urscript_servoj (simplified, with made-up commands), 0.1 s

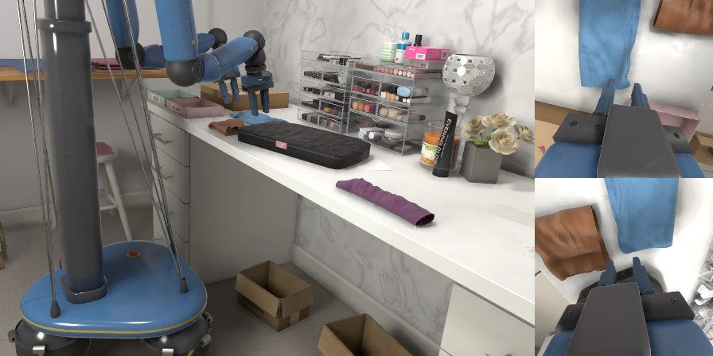R joints -24 5 103 -5 -99 -66, 467 -62 821, 18 -1 -98, 98 -1 18, 32. L joints -1 1 107 15 -97 -87, 472 149 821, 17 -26 -95, -98 1 -18, 32. Torso joints 672. Base. Camera -372 -1405 1126, 52 79 -32, 84 -53 6
right: servoj([-0.4201, 0.0837, 1.8029, -0.0788, -1.7260, -1.1597])
right: rq_move(168)
left: servoj([-0.0242, 0.0092, 1.8666, 0.2601, -1.6888, -1.5264])
left: rq_move(168)
set_torso([0.672])
set_base([0.000, 0.000, 0.0000])

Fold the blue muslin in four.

right: servoj([-0.4087, 0.0797, 1.8105, -0.0753, -1.7329, -1.1707])
left: servoj([-0.0358, 0.0203, 1.8569, 0.2487, -1.6935, -1.4849])
set_base([0.000, 0.000, 0.0002])
